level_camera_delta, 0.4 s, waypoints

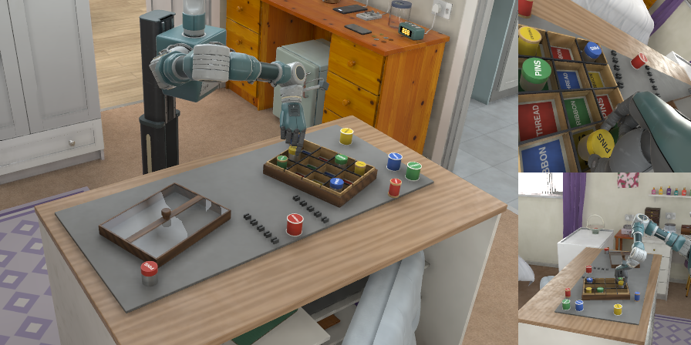R 150 896 1625, -1 100 2, 11 2 -99, 20, tips 15 23 124, 16 69 125, 7 45 62, -10 43 56, -22 42 51. Base. Camera 1913, 2 52 85, 100 -4 0

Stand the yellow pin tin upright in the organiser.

R500509500501500500499t500499500i500501500m500499501r500499500l500500500 B500500500
